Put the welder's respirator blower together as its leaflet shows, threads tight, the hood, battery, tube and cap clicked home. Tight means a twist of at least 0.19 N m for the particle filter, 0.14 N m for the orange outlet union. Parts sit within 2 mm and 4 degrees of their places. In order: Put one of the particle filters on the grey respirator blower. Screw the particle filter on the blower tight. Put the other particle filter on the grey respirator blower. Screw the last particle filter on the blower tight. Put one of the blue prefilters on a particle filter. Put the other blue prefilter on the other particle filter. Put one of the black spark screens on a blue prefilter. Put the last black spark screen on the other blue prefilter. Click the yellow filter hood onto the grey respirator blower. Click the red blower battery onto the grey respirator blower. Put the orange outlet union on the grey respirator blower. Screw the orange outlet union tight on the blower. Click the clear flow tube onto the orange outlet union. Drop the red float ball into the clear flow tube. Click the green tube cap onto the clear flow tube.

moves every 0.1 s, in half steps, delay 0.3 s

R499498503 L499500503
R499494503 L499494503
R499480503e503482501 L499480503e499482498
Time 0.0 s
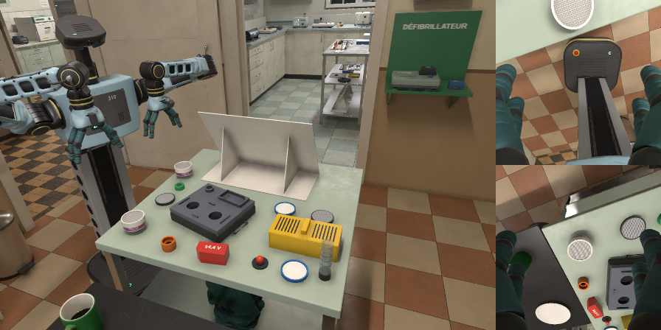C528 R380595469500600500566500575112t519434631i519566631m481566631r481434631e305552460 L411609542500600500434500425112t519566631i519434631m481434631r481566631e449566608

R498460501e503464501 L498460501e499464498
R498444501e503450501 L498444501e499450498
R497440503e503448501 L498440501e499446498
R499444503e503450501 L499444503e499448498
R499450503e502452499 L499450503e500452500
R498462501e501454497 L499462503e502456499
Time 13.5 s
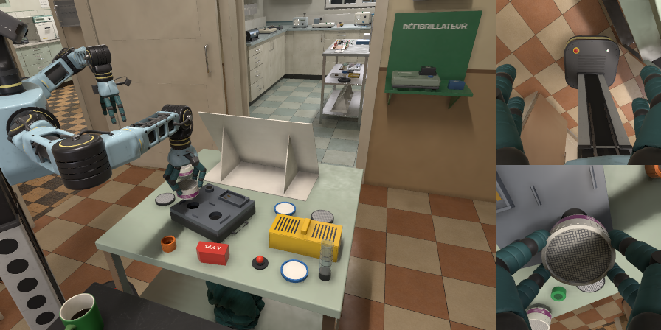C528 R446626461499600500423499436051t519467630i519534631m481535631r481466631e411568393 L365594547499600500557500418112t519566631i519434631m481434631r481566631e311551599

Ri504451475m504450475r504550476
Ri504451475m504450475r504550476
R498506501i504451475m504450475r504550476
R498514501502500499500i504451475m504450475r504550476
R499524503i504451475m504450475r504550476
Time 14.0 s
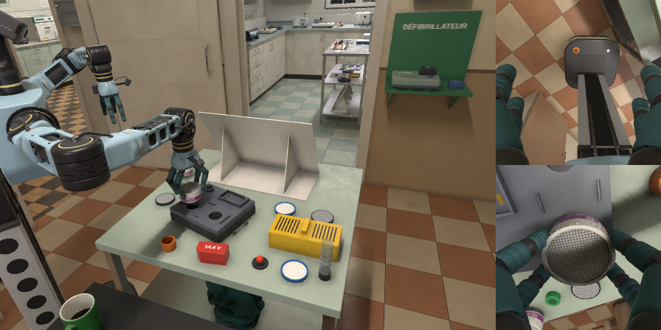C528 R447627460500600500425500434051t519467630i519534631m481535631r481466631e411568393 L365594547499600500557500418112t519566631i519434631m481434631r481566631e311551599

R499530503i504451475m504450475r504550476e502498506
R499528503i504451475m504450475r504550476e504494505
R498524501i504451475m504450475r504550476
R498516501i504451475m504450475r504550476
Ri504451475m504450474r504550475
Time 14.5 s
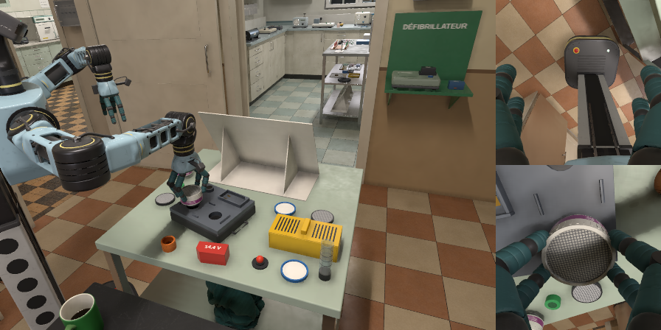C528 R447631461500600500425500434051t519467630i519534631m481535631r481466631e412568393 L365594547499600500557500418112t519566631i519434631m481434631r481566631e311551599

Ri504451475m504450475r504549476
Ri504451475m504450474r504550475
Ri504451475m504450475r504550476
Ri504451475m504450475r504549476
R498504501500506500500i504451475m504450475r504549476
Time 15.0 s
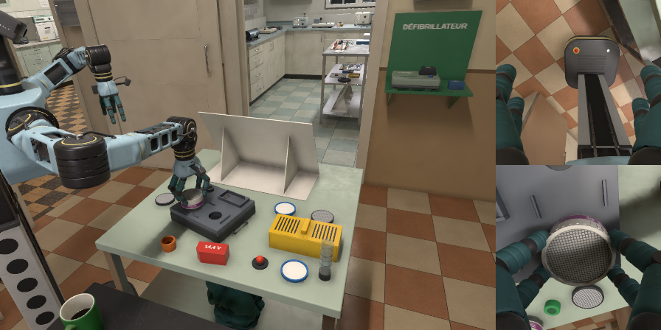C528 R448634461500600500425500434051t519467630i519534631m481535631r481466631e412567394 L365594547500600500557500418112t519566631i519434631m481434631r481566631e311551599

R498504501500522500500i504451475m504450475r504549476
R498504501500546500500i504451475m504450475r504549476
R498504501499578498500t499531491i504451475m504450475r504549476
R496504502499606498500i504451475m504450475r504549476
R496506502499626498500i504451475m504450475r504549476
R498506501500634500500i504451475m504450475r504550476
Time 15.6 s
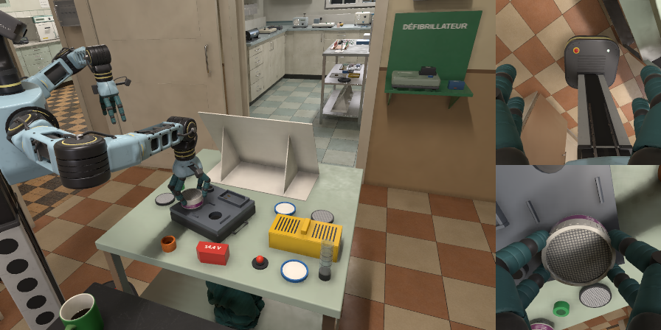C528 R448634461500600500416500446051t519467630i519534631m481535631r481466631e412567394 L365594547500600500557500418112t519566631i519434631m481434631r481566631e311551599

R498504501500638500500i504451475m504450474r504550475
R498506501500640500500i504451475m504450474r504550475e502496504
R498506501500642500500i504451475m504450474r504550475
R498506501500642500500i504451475m504450474r504550475
R498506501500642500500i504451475m504450474r505550475
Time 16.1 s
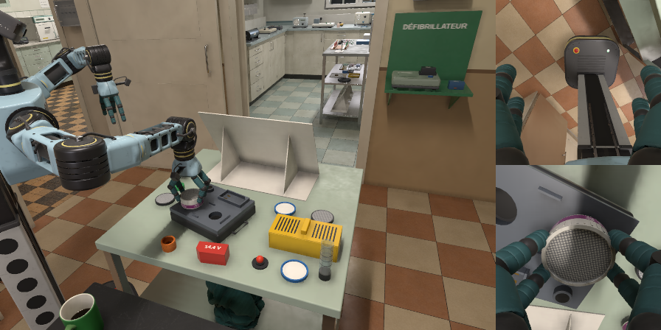C528 R447634461500600500405500532051t519467630i519534631m481535631r481466631e412568394 L365594547500600500557500418112t519566631i519434631m481434631r481566631e311551599

R498504501500642500500i505451475m504450474r505550475
R498506501500642500500i505451475m505450474r505550475
R498506501500642500500i505451475m505450474r505550475
R498506501500640500500i505451475m505450474r505550475e504494505 Le499500498
R498506501500640500500t498532490i505451475m505450474r505550475
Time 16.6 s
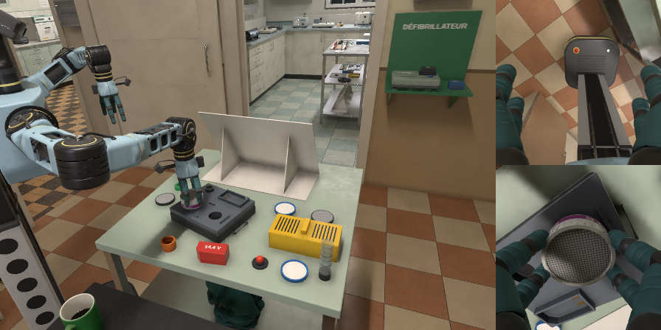C528 R447634461500600500487500599051t519467630i519534631m481534631r481466631e412568394 L365594547500600500557500418112t519566631i519434631m481434631r481566631e311551599

R500504500500642500500i505451475m505450474r505550475
R500506500500642500500i505451475m505450474r505550475
R500506500500642500500i505451475m505450474r505550475
R500506500500640500500i505451475m505450474r505550475
R500506500500642500500i505451475m505450474r505550475
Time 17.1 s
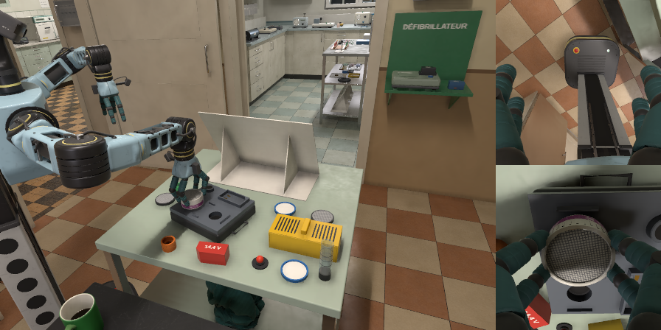C528 R447634461500600500577500564051t519466630i519534631m481534631r481465631e412567394 L365594547500600500557500418112t519566631i519434631m481434631r481566631e311551599

R500506500502642499500i505451475m505450474r505550475
R500506500502642499500i505451475m505450474r505550475e501496502 Le498500501
R499506498500640500500i505451475m505450474r505550475
R499506498500640500500i505451475m505450474r505550475
R499506498500640500500i505451475m505450474r505550475
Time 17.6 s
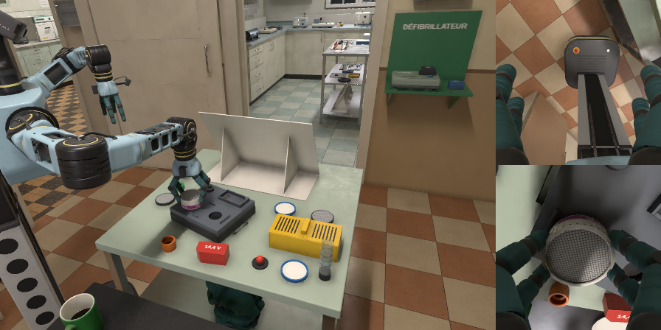C528 R447634461500600500595500469051t519467630i519534631m481535631r481466631e412568394 L365594547500600500557500418112t519566631i519434631m481434631r481566631e311551599

R497506499500636500500i505451475m505450474r505550475
R497504499500624500500i505451475m505450474r505550475
R497504499500598500500i505451475m505450474r505550475
R497504499500570500500i505451475m505450474r505550475
R498504501499540498500i505451475m505450474r505550475
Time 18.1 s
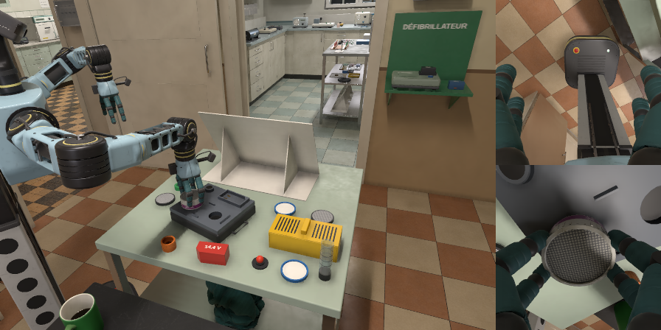C528 R448634461500600500528500404051t519467630i519534631m481535631r481466631e412568394 L365594547500600500557500418112t519566631i519434631m481434631r481566631e311551599

Ri505451475m505450474r505550475
Ri505451475m505450474r505550475
R498504501500502500500i505451475m505450474r505550475
Ri505451475m505450474r505550475
Rt499529492i502454479m502454478r502546479
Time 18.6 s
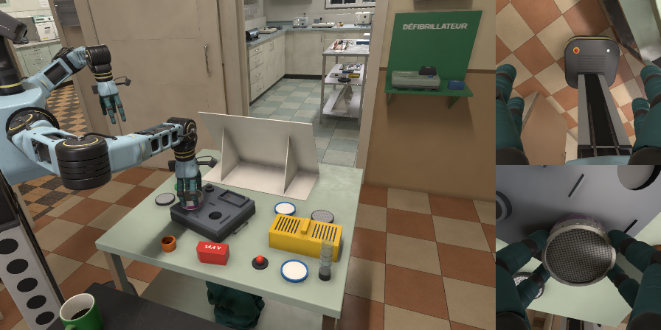C528 R448634461500600500498500400051t519467630i519534631m481535631r481466631e412568394 L365594547500600500557500418112t519566631i519434631m481434631r481566631e311550599

Rt499513498i503477495m503477495r503523495
Rt500499500i500501500m500501500r500499500
Rt500497500i500502500m500502500r500497500
R497504499t500496500i500504500m500504500r500496500
R497504499t500492500i500507500m500507500r500492500
Ri500507500m500507500
Ri500504500m500504500r500496500
Rm500501500
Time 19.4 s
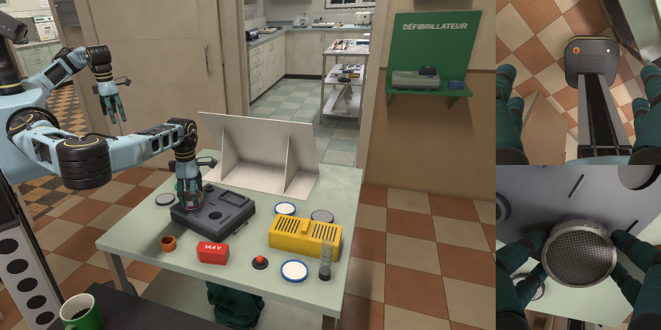C528 R448635461500600500497500400060t519463630i519538631m481539631r481462631e412568394 L365594547499600500557500418112t519566631i519434631m481434631r481566631e311551599

R498498501500486500500t499500501m500499500
R498498501500466500500
R497500499500436500500e499492503
R496500500500406500500
R496500500500382500500
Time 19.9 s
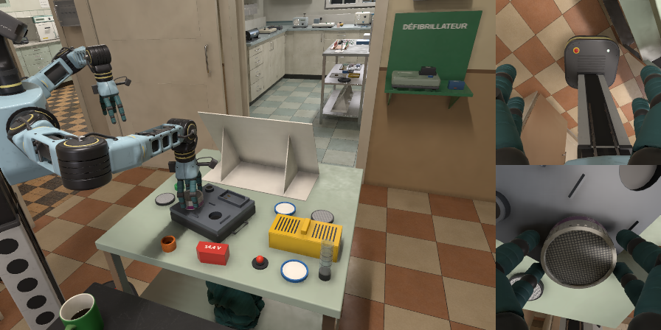C528 R448635461500600500501500400070t519457631i519543631m481544631r481457631e412568394 L365594547500600500557500418112t519566631i519434631m481434631r481566631e310550599

R496498500500368500500
R498498501500362500500
R498498501500358500500
R498500501500358500500
R497500499500358500500
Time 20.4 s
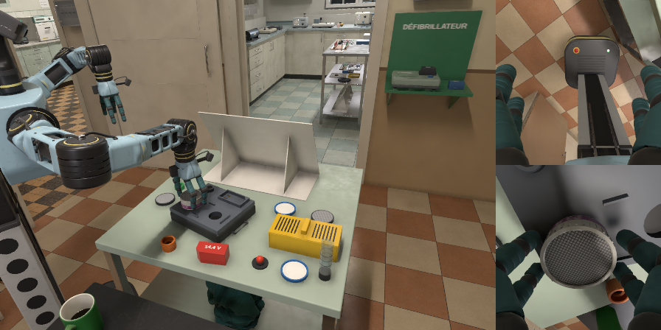C528 R447635461500600500568500426070t518457631i519543631m481543631r481457631e412568394 L365594547499600500557500418112t519566631i519434631m481434631r481566631e311550599

R497498499500358500500e500494504
R497498499500358500500
R498498501500358500500
R498498501500358500500
R498498501500358500500
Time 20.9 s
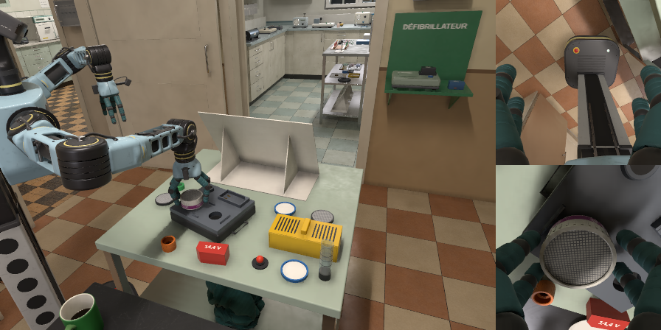C528 R447635461500600500598500519070t518457631i519543631m481543631r481457631e412568394 L365594547499600500557500418112t519566631i519434631m481434631r481566631e311550599

R497498499498358501500
R496500500498358501500
R496500500500358500500e502496504
R498498501500358500500
R498498501500358500500
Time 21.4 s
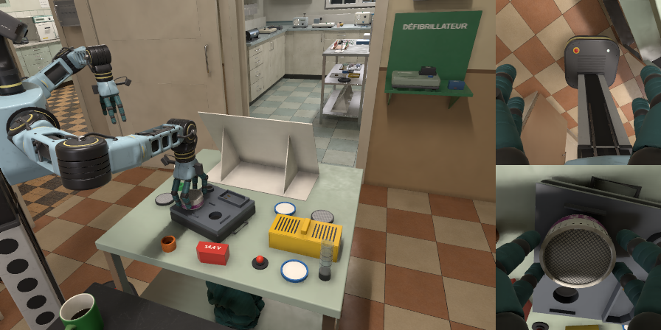C528 R447635461500600500535500594070t518457631i519543631m481543631r481457631e412568394 L365594547499600500557500418112t519566631i519434631m481434631r481566631e311550599

R498498501500358500500
R498498501500358500500
R497498499500358500500
R497500499500358500500e502494504 Le500502500
R497500499500358500500
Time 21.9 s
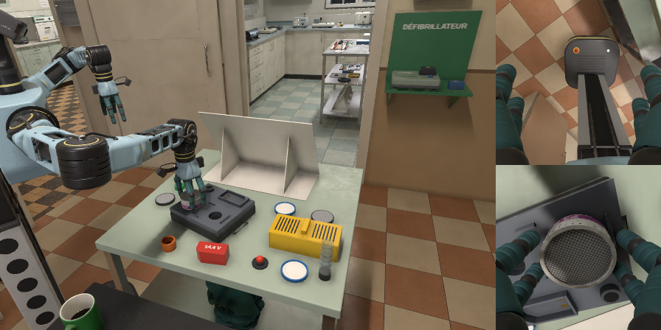C528 R447635461500600500430500572070t518457631i519543631m481543631r481457631e412568394 L365594547499600500557500418112t519566631i519434631m481434631r481566631e311550599

R498498501500358500500
R496496502500362500500
R496496502500368500500
R497496499500388500500
R497498499501412497500
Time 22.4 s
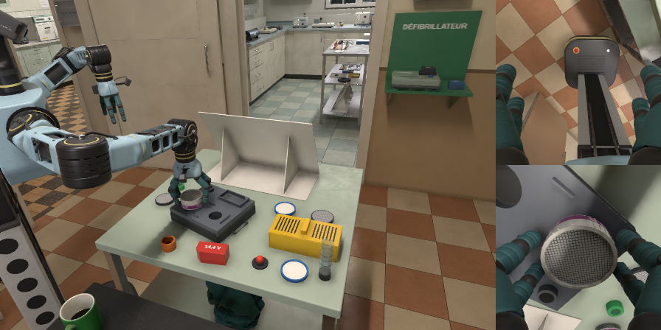C528 R448635461499600500401499488070t518457631i519543631m481543631r481457631e412567394 L365594547499600500557500418112t519566631i519434631m481434631r481566631e310550599

R497498499501444497500
hold
R498498501500490500500
hold
hold
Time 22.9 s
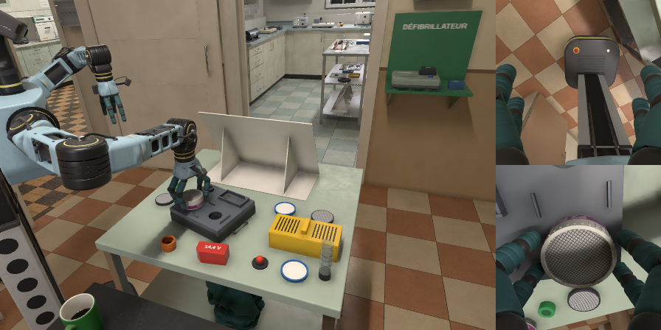C528 R447635461500600500431500427070t518457631i519543631m481543631r481457631e412568394 L365594547499600500557500418112t519566631i519434631m481434631r481566631e310550599

hold
R497500499t500508500i500491500m500491500r500509500
Rt500511500i500488500m500487500r500512500
Rt500511500i500489500r500512500
R498500501500504500500t500506499i500488499m500488499r500512499
R498500501500520500500t500519495i500468491m500468491r500531491
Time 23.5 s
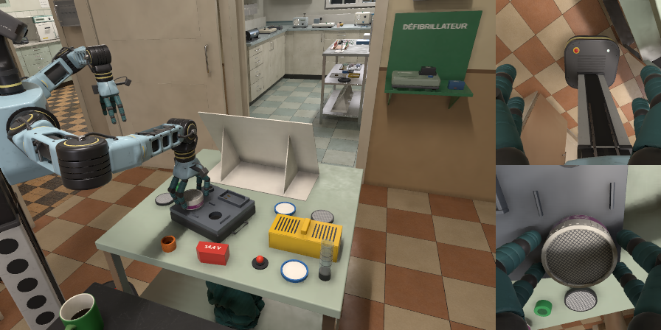C528 R448635461500600500432500427067t518459631i519542631m481542631r481458631e412568394 L365594547499600500557500418112t519566631i519434631m481434631r481566631e310550599

R498498501500542500500t500532489i500451479m500451479r500548479
R498498501500574500500t500533488i500449476m500449476r500550476
R496498500499602498500e499494503
R496498500499624498500
R496498500499634498500
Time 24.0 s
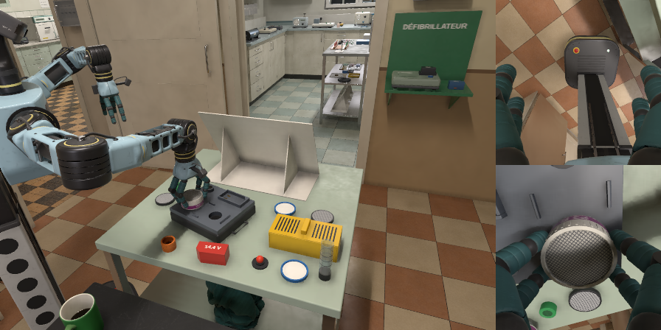C528 R448635461500600500425500433053t519466631i519535631m481535631r481466631e412568394 L365594547499600500557500418112t519566631i519434631m481434631r481566631e310550599

R496498502500640500500
R496498502500642500500
R496498502499642498500
R496498502499642498500e502496504
R496498502499642498500
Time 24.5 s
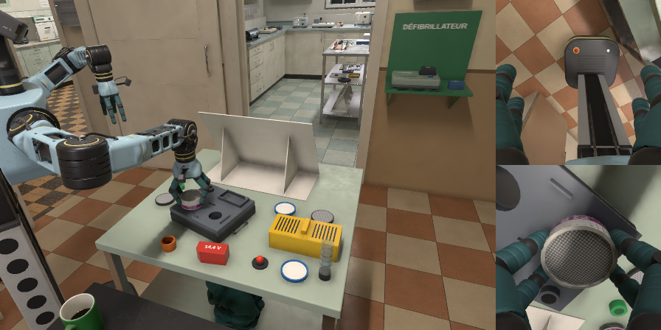C528 R448635461500600500401500511053t519467630i519535631m481535631r481466631e412568394 L365594547499600500557500418112t519566631i519434631m481434631r481566631e310550599

R496498502500642500500
R498498501498642501500
R498498501498642501500
R498498501498642501500
R498498501499642498500e503494503 Le502502499
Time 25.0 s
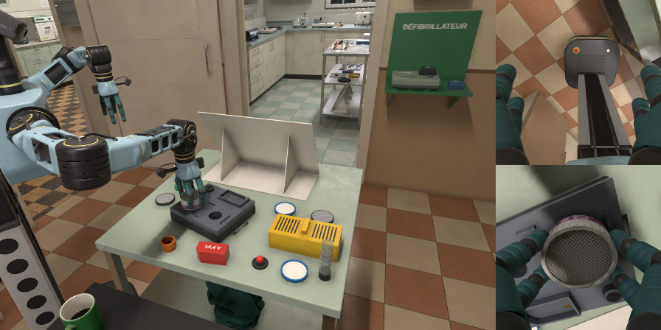C528 R447636461500600500458500591052t519467630i519535631m481535631r481466631e412568394 L365594547499600500557500418112t519566631i519434631m481434631r481566631e310550599

R498500501500642500500
R498498501500642500500
R498498501498642501500
R500498500498642501500
R500498500500642500500
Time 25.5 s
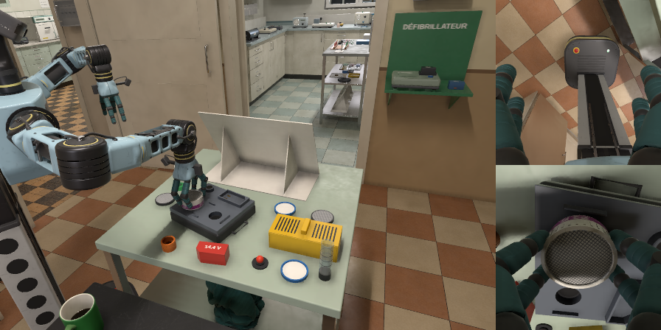C528 R447636461500600500556500583052t519467630i519535631m481535631r481466631e412568394 L365594547500600500557500418112t519566631i519434631m481434631r481566631e311550599

R500500500500642500500
R500500500500642500500e502496504
R499498498500642500500
R499498498500642500500
R499500498502642499500
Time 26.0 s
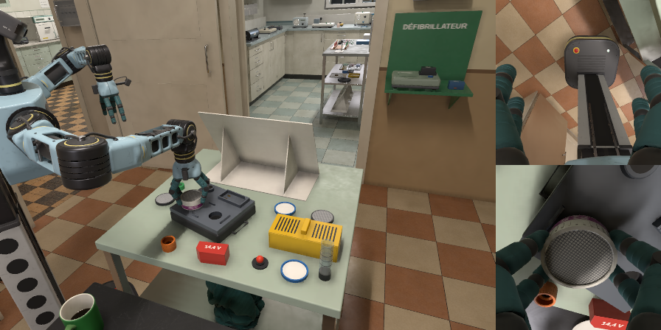C528 R447636461500600499599500486052t519467630i519535631m481535631r481466631e412568394 L365594547500600500557500418112t519566631i519434631m481434631r481566631e311550599

R499500498502638499500
R497498499502628499500e501494502 Le500502500
R497498499500604500500
R497498499500578500500
R497498499500546500500
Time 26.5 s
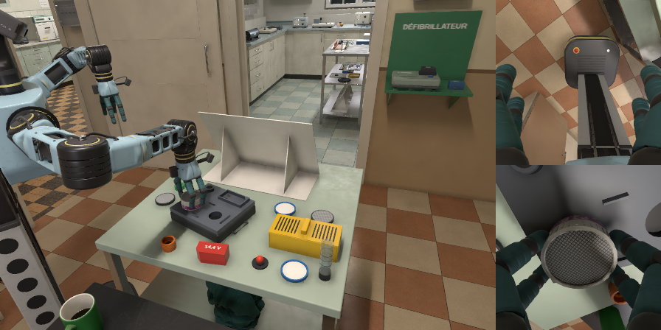C528 R447636461500600500549500413052t519467630i519535631m481535631r481466631e412568394 L365594547499600500557500418112t519566631i519434631m481434631r481566631e310550599

hold
hold
hold
hold
Rt500524493i501460485m501460485r501539485
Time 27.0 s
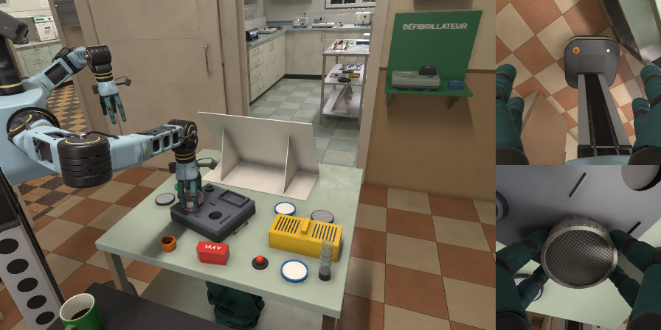C528 R447636461500600499498499400052t519467630i519535631m481535631r481466631e413567394 L365594547499600500557500418112t519566631i519434631m481434631r481566631e311551599

Rt500508499i500485498m500485498r500514498
Rt500499500i500501500m500501500r500499500
Rt500497500i500503500m500503500r500497500
Rt500496500i500505500m500505500r500496500
Rt499492500i500508500m500508500r500493500
Rt499492500i500506500m500506500
Rt500496500i500503500m500503500r500496500
R497500499500498500500r500499500
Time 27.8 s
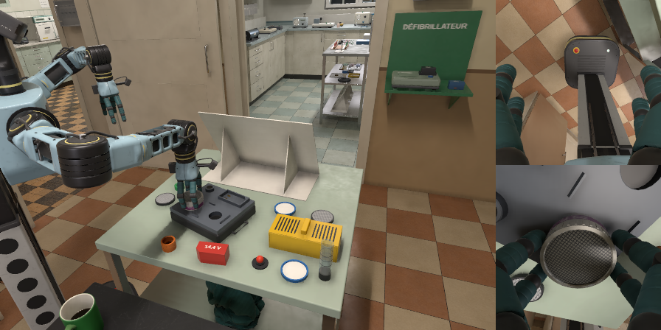C528 R447636461500600500498500400064t519460631i519541631m481540631r481460631e413567394 L365594547499600500557500418112t519566631i519434631m481434631r481566631e311551599

R497500499500480500500
R497498499500456500500
R498498501500420500500
R498498501500390500500
R498498501502368499500
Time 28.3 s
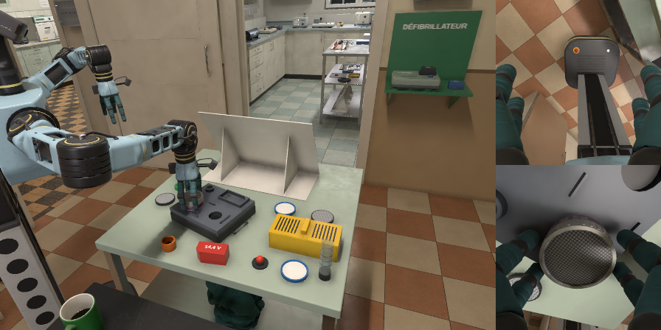C528 R447636461500600500503500400072t519456631i519544631m481543631r481457631e412567394 L365594547499600500557500418112t519566631i519434631m481434631r481566631e311551599

R497498499500358500500
R497498499500354500500
R497498499500352500500e500492504
R498498501500352500500
R498498501500352500500
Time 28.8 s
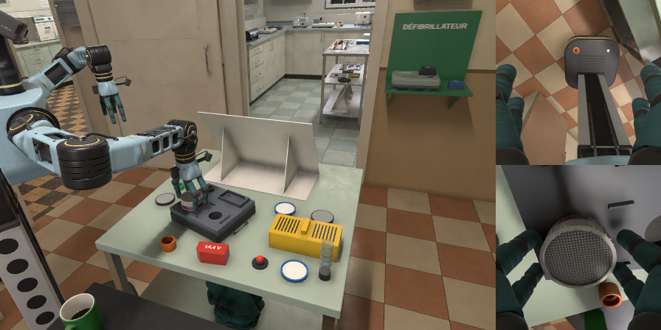C528 R447636461500600500576500435071t519456631i519544631m481543631r481457631e412568394 L365594547499600500557500418112t519566631i519434631m481434631r481566631e311551599

R496498502500350500500
R496500500500350500500
R498498501500350500500
R498498501500352500500
R498498501500352500500
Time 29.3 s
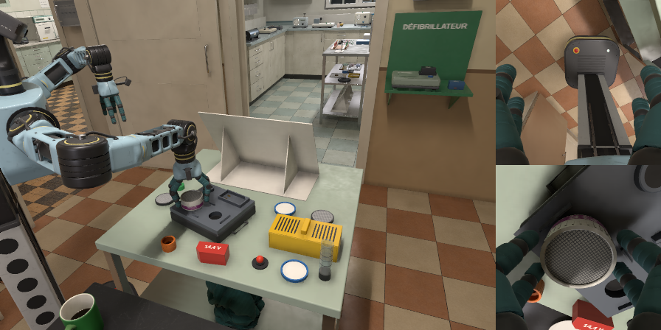C528 R447636461500600500589500546071t519456631i519544631m481543631r481457631e412568394 L365594547499600500557500418112t519566631i519434631m481434631r481566631e311551599

R497498499500352500500e502496504
R497500499498352501500
R497498499498350501500
R498500501498350501500
R498498501500350500500
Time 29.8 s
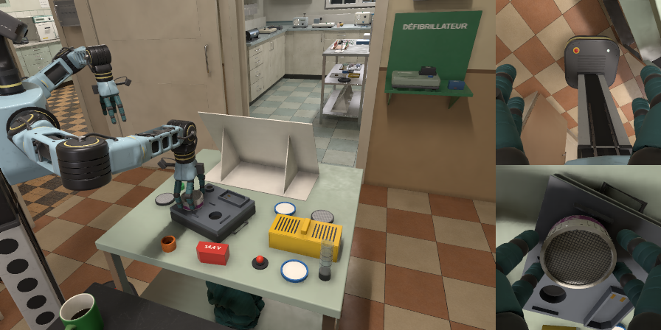C528 R447636461500600500503500600071t519456631i519544631m481543631r481457631e412568394 L365594547499600500557500418112t519566631i519434631m481434631r481566631e311550599

R498498501500352500500
R497498499500352500500e501494502 Le500502500
R497498499500352500500
R498498501500352500500
R496498502500356500500
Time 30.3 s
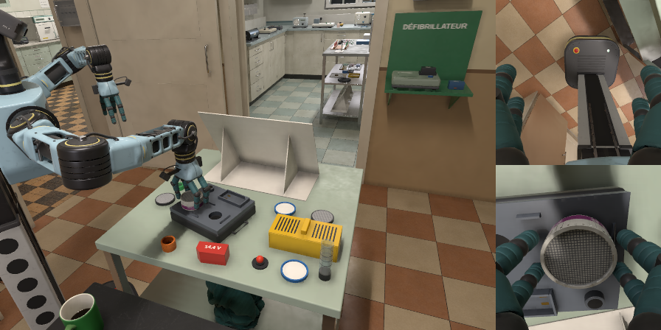C528 R448636461500600500419500559071t519456631i519544631m481543631r481457631e412568394 L365594547499600500557500418112t519566631i519434631m481434631r481566631e311550599

R496498500500364500500
R497496499500388500500
R497496499500416500500
R497498499500450500500
R498498501
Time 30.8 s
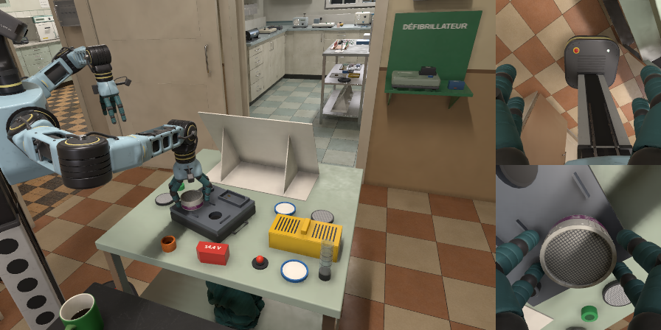C528 R447636461500600500411500455071t519456631i519544631m481543631r481457631e412568394 L365594547499600500557500418112t519566631i519434631m481434631r481566631e310550599

hold
hold
hold
Rt500507500i500494500m500494500r500506500
R497500499t500513500i500488500m500488500r500512500
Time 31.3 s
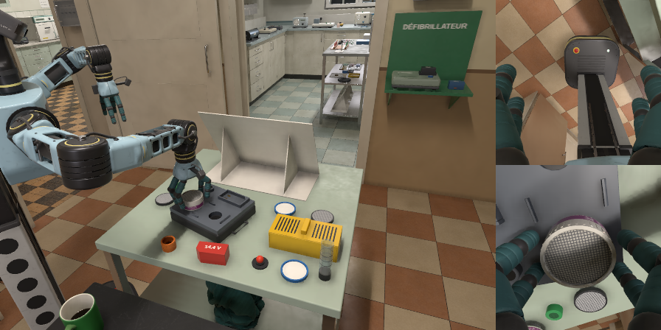C528 R447636461500600500423499436071t519456631i519544631m481543631r481457631e412568394 L365594547499600500557500418112t519566631i519434631m481434631r481566631e310550599

Rt500512500i500488500m500488500r500512500
R497500499500504500500t500504500i500494500m500494500r500506500
R497500499500520500500t500516497i500476494m500475494r500525494
R497500499500540500500t499529491i500457484m500456483r500543484
R497500499499574498500t499535488i500450477m500449476r500551476
R497500499499602498500r500550476e502494504
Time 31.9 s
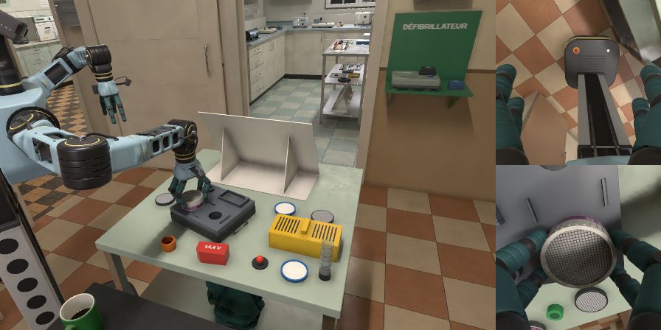C528 R447636461500600500421499439055t519465631i519535631m481536631r481464631e412568394 L365594547499600500557500418112t519566631i519434631m481434631r481566631e310550599

R496500500499624498500i500451477 Le503506501
R496500500500634500500
R496500502500638500500e502498506
R498500501500640500500
R498502501499642498500
